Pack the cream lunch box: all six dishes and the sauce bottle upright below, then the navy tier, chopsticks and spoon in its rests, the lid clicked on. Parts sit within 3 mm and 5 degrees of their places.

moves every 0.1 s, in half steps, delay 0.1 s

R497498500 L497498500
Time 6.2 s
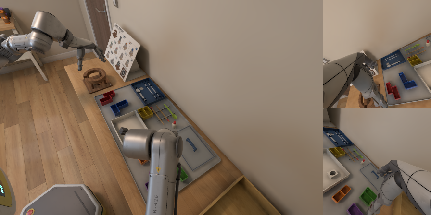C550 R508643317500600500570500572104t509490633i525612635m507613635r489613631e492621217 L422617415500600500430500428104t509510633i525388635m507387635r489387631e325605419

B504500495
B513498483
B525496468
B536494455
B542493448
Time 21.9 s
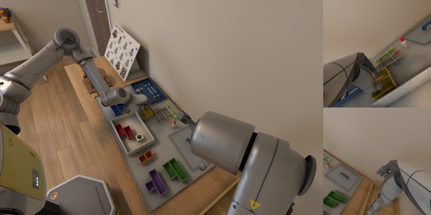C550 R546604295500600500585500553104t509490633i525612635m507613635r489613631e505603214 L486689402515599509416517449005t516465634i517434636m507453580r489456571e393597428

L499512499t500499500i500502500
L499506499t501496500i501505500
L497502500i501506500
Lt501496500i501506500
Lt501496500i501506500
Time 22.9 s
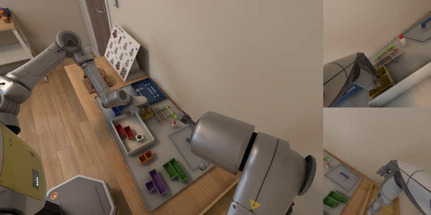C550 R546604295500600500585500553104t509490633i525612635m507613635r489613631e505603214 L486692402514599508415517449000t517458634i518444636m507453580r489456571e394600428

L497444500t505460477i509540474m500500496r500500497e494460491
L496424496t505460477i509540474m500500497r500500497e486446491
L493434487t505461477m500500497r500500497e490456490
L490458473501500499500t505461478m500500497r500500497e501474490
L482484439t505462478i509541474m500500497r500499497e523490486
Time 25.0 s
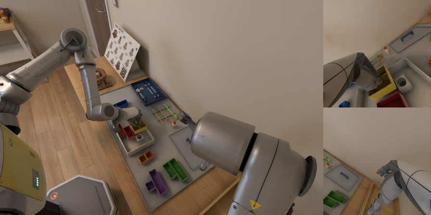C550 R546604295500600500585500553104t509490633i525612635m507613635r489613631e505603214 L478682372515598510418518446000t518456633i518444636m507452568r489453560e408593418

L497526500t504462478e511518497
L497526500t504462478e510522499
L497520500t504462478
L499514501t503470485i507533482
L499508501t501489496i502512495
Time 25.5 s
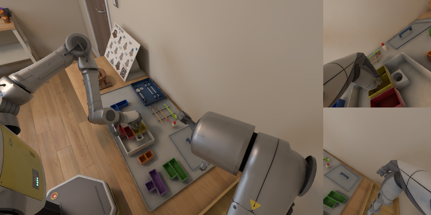C550 R546604295500600500585500553104t509490633i525612635m507613635r489613631e505603214 L478690372515598510418518446000t518456633i518444636m507452568r489453560e410598418

Lt500501500i500499500
hold
Li500499500
Lt500500499
Lt500502499i500498499
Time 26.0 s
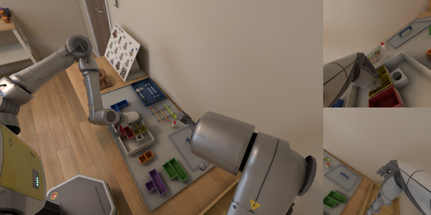C550 R546604295500600500585500553104t509490633i525612635m507613635r489613631e505603214 L478691372515598510418518446000t517459634i518442636m507452568r489453560e410599418

Lt499507500i499492499m500501503r500501503
Lt499508501i499490499m500500505r500503506
Lt499505501i499494500m500503506r500503507
L497492500t500501501m500501507r500502507
L497478497t500499500m500500506
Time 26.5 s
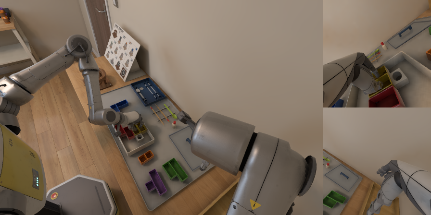C550 R546604295500600500585500553104t509490633i525612635m507613635r489613631e505603214 L478691372515598510418518446007t516466634i517433635m507453573r489456566e410599418

L502468484i500501500r500500503
L512462460t500499500m499500502e524472473
L523468429m499500502r500500501e550476454
L532482398500502500500e574492430
L538494382500504500500e584504414
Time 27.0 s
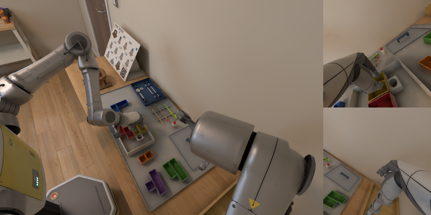C550 R546604295500600500585500553104t509490633i525612635m507613635r489613631e505603214 L481684363515598510418518446005t516465634i517434635m507453579r489456571e415594412

L538498376e583508405
L538498376500502500500e576510400
L538498376500504500500e567514397
L538498376e559518397
L538498376499504499500e550520397
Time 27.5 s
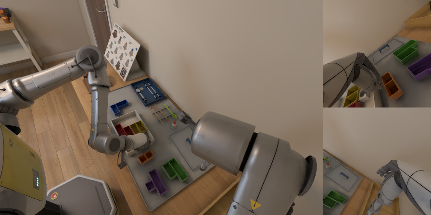C550 R546604295500600500585500553104t509490633i525612635m507613635r489613631e505603214 L492683330515598510416518449005t516465634i517434635m506453580r489457571e436595386

L538496382e540518401
L533498391499504499500e532518404
L525502417
L513508451
L506510480
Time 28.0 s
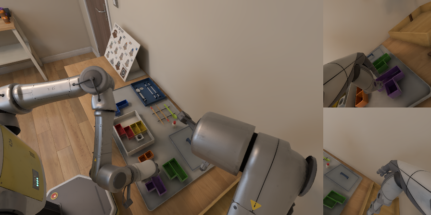C550 R546604295500600500585500553104t509490633i525612635m507613635r489613631e505603214 L501684300515598509415517451005t516465634i517434635m506453580r489457571e446600360

L501504496
hold
hold
hold
L497510500
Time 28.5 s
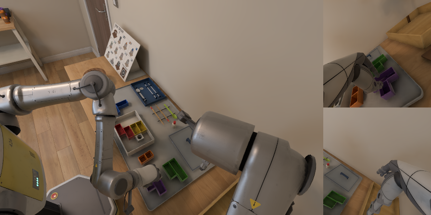C550 R546604295500600500585500553104t509490633i525612635m507613635r489613631e505603214 L502685298515598509415518451005t516465634i517434635m506453580r489457571e447602357

L497520500500502500500
L497524500
L497522500
L497518500
L497512500t500498500
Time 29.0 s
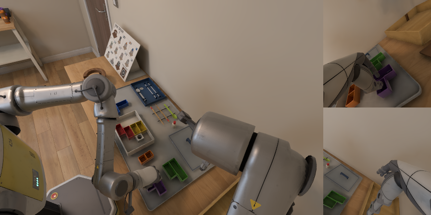C550 R546604295500600500585500553104t509490633i525612635m507613635r489613631e505603214 L502690297515598509414518452005t516465634i517434635m506453580r489457571e447605357

L497506500t501495500i500504500
L497502500
Lt501495500i500504500
Lt501496500i501504500
Lt501496500i501504500
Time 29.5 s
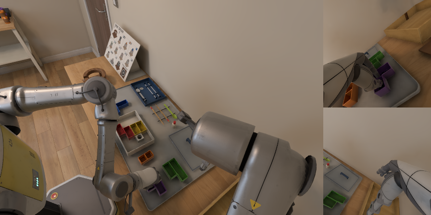C550 R546604295500600500585500553104t509490633i525612635m507613635r489613631e505603214 L502692297515598509414518452000t517460634i517438635m506453580r489457571e448607357

Lt501496500i501504500
L496496501t500499500i500501500
L496486504500506500500t501485494i502515494m500500498r500500499e497486508
L493472510500516500500t503470485i505530484m501500496r500500497e491472528
L484444524500536500500t505460476i508538475e478448563
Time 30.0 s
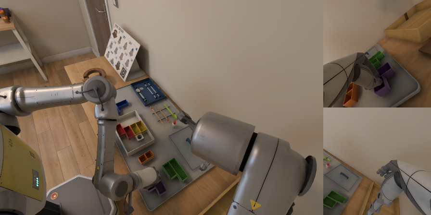C550 R546604295500600500585500553104t509490633i525612635m507613635r489613631e505603214 L502691298515598508413517453000t517456634i518441635m506453580r489457571e447606357

L476424538500558500500t505462477i508537476m500500497r500500497e460434604
L468432548500572500500t505462478i508538476m500500497r500500497e444444631
L464456552499580501500t505463478m500500497r500500497e434470635
L466480553499584501500t505463478m500500497r500500497e427490634
L467492552497586500500t505462478m500500497r500499497e425502618
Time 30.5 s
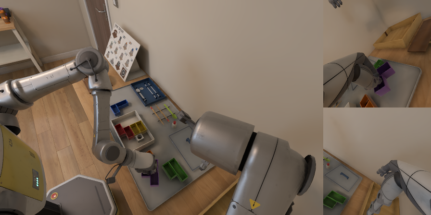C550 R546604295500600500585500553104t509490633i525612635m507613635r489613631e505603214 L496677307518598500402518504000t518454633i518442635m507453574r489456566e436592384

L467498552499584501500t504463478m500500497r500499497
L468500553499584501500t504463478m500500497r500499497
L468500553499584501500t504463478m500500497r500499498
L468498553497584500500t504463478m500499498
L470496552497584500500t504463479m500499498r500498499
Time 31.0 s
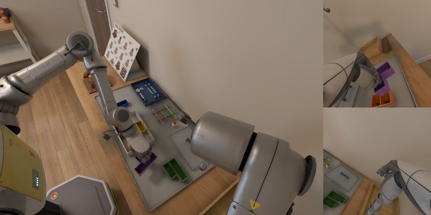C550 R546604295500600500585500553104t509490633i525612635m507613635r489613631e505603214 L488676320512598488432517572000t518454633i518442635m507453570r489455561e419589406

L468498551499584501500t504463479e510476476
L468498551501584501500t504463479
L470500552501584501500t504463478
L470498552500584503500t504463478
L468500551501586504500t504463478e543532466
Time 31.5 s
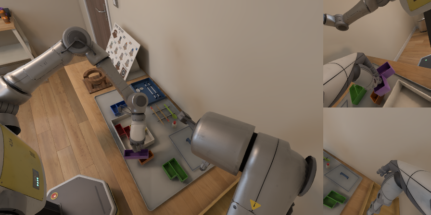C550 R546604295500600500585500553104t509490633i525612635m507613635r489613631e505603214 L480676333501598482502518598000t518454633i518442635m507452568r489453560e420584402

L468500548503584503500t504463479e543540469
L470500546501582501500t504463479e541530462
L470500544501578501500t504463478e539518456
L474500537503570503500t504463478e533516459
L483506525503548503500t504463478e524522473
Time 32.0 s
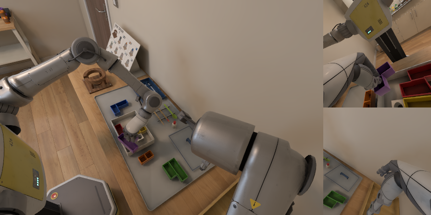C550 R546604295500600500585500553104t509490633i525612635m507613635r489613631e505603214 L472676346489598486569518570000t518454633i518442635m507452568r489453560e429589395

L489512514501526501500t504463478i508538475e517526489
L493510507501512501500t504463478
Lt504463478
Lt504463478
Lt504463478
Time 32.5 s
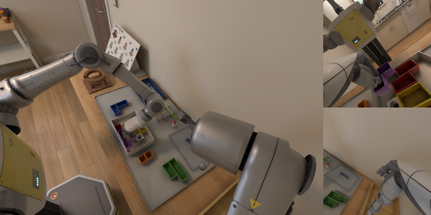C550 R546604295500600500585500553104t509490633i525612635m507613635r489613631e505603214 L469678350484598490584518551000t518454633i518442635m507452568r489453560e432592392

L499500501t504463478
L500510503499498499500t504463478
L501520501497498497500t504463478
L499524501t504463479
L497522500t504463479
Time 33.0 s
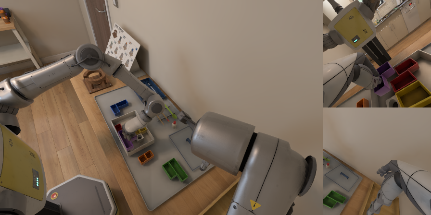C550 R546604295500600500585500553104t509490633i525612635m507613635r489613631e505603214 L470681350485598489584518552000t518454633i518442635m507452568r489453560e432594392

L497522500t504463479
L497526500t504463479
L497528500t504463479
L499526501t504463479
L499518501t504463479
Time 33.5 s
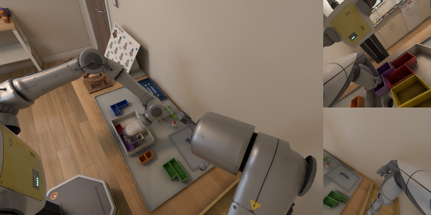C550 R546604295500600500585500553104t509490633i525612635m507613635r489613631e505603214 L470688350485598489584518552000t518454633i518442635m507452568r489453560e433599392

L497514500t503471485i506530483
L497508500t501490496i502511496
Lt500501500i500499500
L497500500
Li500499500
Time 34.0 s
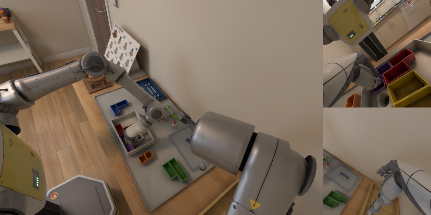C550 R546604295500600500585500553104t509490633i525612635m507613635r489613631e505603214 L470691350485598489584518552000t518456634i518441635m507452568r489453560e434602392

Lt500500499
Lt500502500i500498500
Lt499508500i499494499m500501503r500501503
Lt498509500i498493499m500500505r500501505
Lt499506500i499496500m500503506r500501506
L497492500i499500501m500501507r500501506
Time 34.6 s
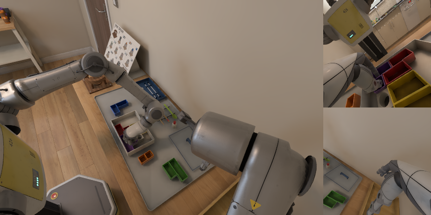C550 R546604295500600500585500553104t509490633i525612635m507613635r489613631e505603214 L470692350485598489584518552003t516462634i517435635m507452570r489454563e434602392

L497480500t500501501m500499505r500501505
L499468499m500499504r500502504
L506460492
L523462475499498501500i500499500m499500502
L551478450500494500500i500499500m499500502e536518445
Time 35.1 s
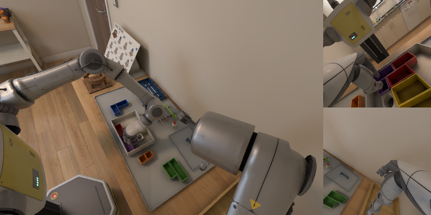C550 R546604295500600500585500553104t509490633i525612635m507613635r489613631e505603214 L471686349486598489584518552005t516465634i517435636m507453578r489456571e434598392

L571494430501494501500e549540418
L580498421501494501500m500500501e549560410
L570502428501494499500e542576423
L544508454
L519512479
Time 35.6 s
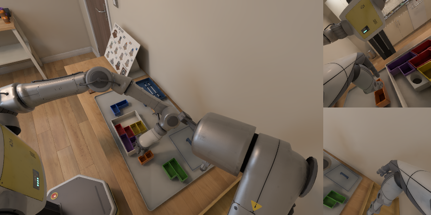C550 R546604295500600500585500553104t509490633i525612635m507613635r489613631e505603214 L489683332485598489581519556005t516465634i517434636m507453580r489457571e444609373

L503508494499498499500
L497502497
hold
hold
L497508503501500499500
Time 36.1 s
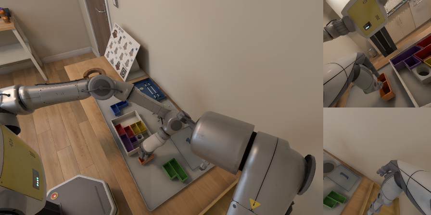C550 R546604295500600500585500553104t509490633i525612635m507613635r489613631e505603214 L492685329485598489580519557005t516465634i517434636m507453580r489457571e445613370

L499518504
L499524501
L497524500
L496518501
L496512501t500498500i500502500
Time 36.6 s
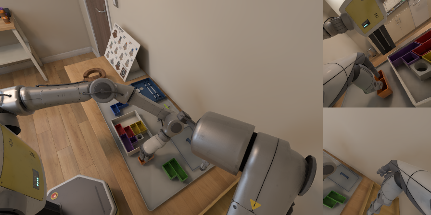C550 R546604295500600500585500553104t509490633i525612635m507613635r489613631e505603214 L492690329486598489580518557005t516465634i517434636m507453580r489457571e446617369

L496506501t501495500i501505500
L496502501i501505500
L497500500t501496500i501506500
Lt501496500i500505500
Lt501496500i500506500
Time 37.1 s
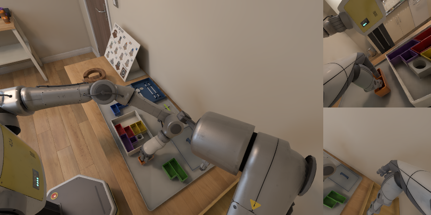C550 R546604295500600500585500553104t509490633i525612635m507613635r489613631e505603214 L492692329486598489580518557000t517460634i518439636m507453580r489457571e446618369

Lt500496500
Lt500494498i501509497
Lt502478490i504524488m500500497r500500498
L493500501t505464480i508536478r500500497
Lt505460477i508538475m500500496r500500497
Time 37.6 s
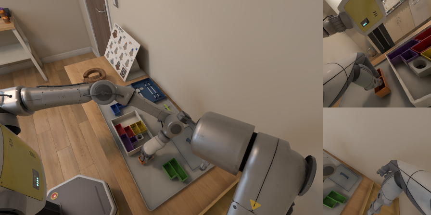C550 R546604295500600500585500553104t509490633i525612635m507613635r489613631e505603214 L492692329486598489580518557000t517458634i518444636m507453580r489457570e446619369

Lt505461478i507538475m500500497r500500497
Lt505461478m500500497r500500497
Lt505461478m500500497r500500497
Lt505461478m500500497r500499497
L497490500t505461478m500500497r500499497
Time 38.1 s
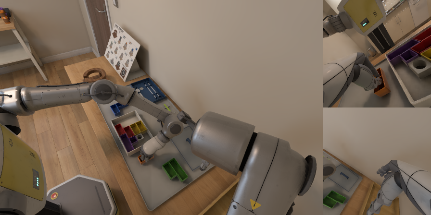C550 R546604295500600500585500553104t509490633i525612635m507613635r489613631e505603214 L492692329486598489580518557000t517456634i518444635m507453574r489457565e446618369

L496480501t505461478m500500497r500499497
L493458504t505461478m500500497
L486430511t505461478m500499497r500499498
L471424531t505461478
L450444558t505461478m500499498r499498499
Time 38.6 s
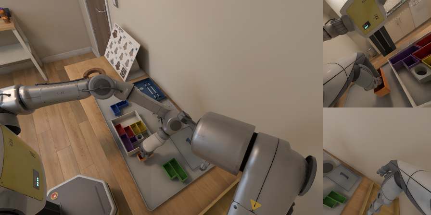C550 R546604295500600500585500553104t509490633i525612635m507613635r489613631e505603214 L491684330486598490580517557000t518456634i518444635m507452569r489455561e445611372

L433470580t505461478e458446577
L423490593500500503500t505461478
L419498597t505461478
L417502598t505461478
L417504598t505461478
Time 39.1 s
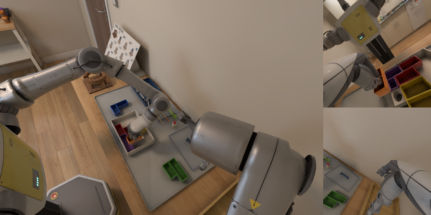C550 R546604295500600500585500553104t509490633i525612635m507613635r489613631e505603214 L474676351486599490580517557000t517456634i518444635m507451567r488453560e432596393

L417504598t505461477e436486569
L420504596t505461477e437484559
L424504588t505461478e440486550
L441504569t505462478
L463502542t505462478
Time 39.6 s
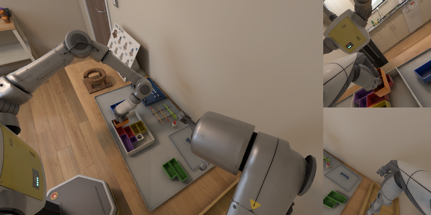C550 R546604295500600500585500553104t509490633i525612635m507613635r489613631e505603214 L454677376486598490580517557000t518456633i518444635m507451567r488453560e413590412

L481502521t505462478
Lt505462478
Lt505462478
Lt505462478
Lt505462478
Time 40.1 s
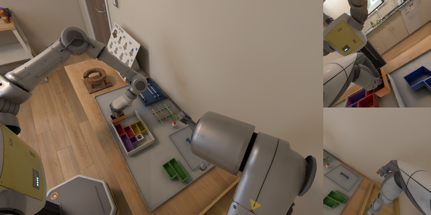C550 R546604295500600500585500553104t509490633i525612635m507613635r489613631e505603214 L449678382485598490580518557000t518456633i518444635m507451567r488453560e409590416

L497504500t505462478
L496516501499500501500t505462478
L497524503t505462478
L499524501t505462478
L497522500t505462478e503534509
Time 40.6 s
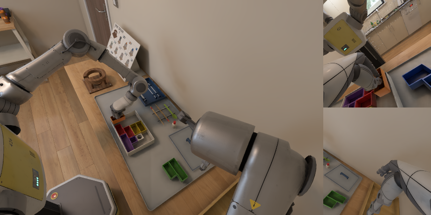C550 R546604295500600500585500553104t509490633i525612635m507613635r489613631e505603214 L449682382484598489580519557000t518456633i518444635m507451567r488453560e410592416

L497524500t505462478e498540513
L497528500499500499500t505462478e506534506
L497528500t505462478
L497524500t505462478
L497516500t505462478
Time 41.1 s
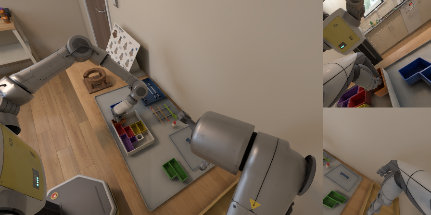C550 R546604295500600500585500553104t509490633i525612635m507613635r489613631e505603214 L449689382485598489580519557000t518456633i518444635m507451567r488453560e411599417

L497510500t502479491i503521490
L497506500t500499500i500501500
Lt500501500i499500500
Li499500500
Lt500500499i500500499
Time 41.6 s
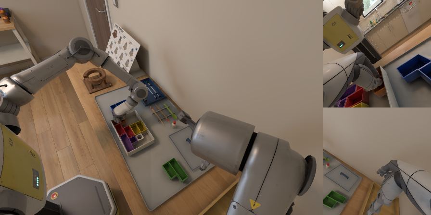C550 R546604295500600500585500553104t509490633i525612635m507613635r489613631e505603214 L449691382485598489580519557000t517458634i518442636m507451567r488453560e411601417

Lt500500499i500499499
Lt499504499i499495499m500500501
Lt499507500i499492499m500500502r500502505
Lt499506501i499493500m500501508r500501505
Lt499503501i499496501m500501505r501501506
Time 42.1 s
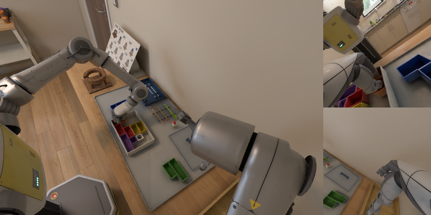C550 R546604295500600500585500553104t509490633i525612635m507613635r489613631e505603214 L449691382485598489580519557003t516463633i517436635m507452569r488454563e411601417

L500498500t500500501m500501508r501501506
Li500501500m500500506
Li500501500r500502504
Lr500501502
L496496501m500500501
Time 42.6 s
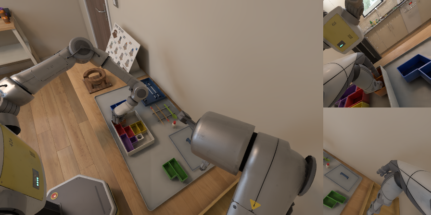C550 R546604295500600500585500553104t509490633i525612635m507613635r489613631e505603214 L450691382485598489580519557005t516465635i517434636m507453579r489456571e412601417

L496486501t500501500
L496472501
L494456508504500501500
L490448524507502504500
L481466558517502511500
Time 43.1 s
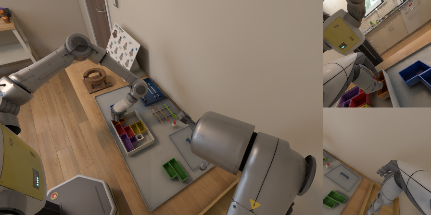C550 R546604295500600500585500553104t509490633i525612635m507613635r489613631e505603214 L449684384484598491580518557006t516465635i517434636m507453580r489457571e410598418

L472494589527500519500
L468514604532500521500e517504489
L469522603532502521500
L477516573524502516500
L486508539514502509500e507522501
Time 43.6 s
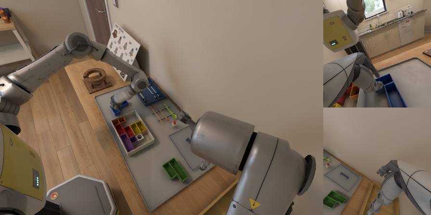C550 R546604295500600500585500553104t509490633i525612635m507613635r489613631e505603214 L442684408468594514578517561006t516465635i517434636m507453580r489457571e410595417

L491504514
hold
hold
hold
hold
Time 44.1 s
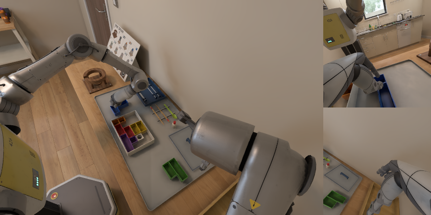C550 R546604295500600500585500553104t509490633i525612635m507613635r489613631e505603214 L441685411466592518578517561006t516465635i517434636m507453580r489457571e411597417

L499510501
L500520503
L499524501
L497524500
L497518500500500500500
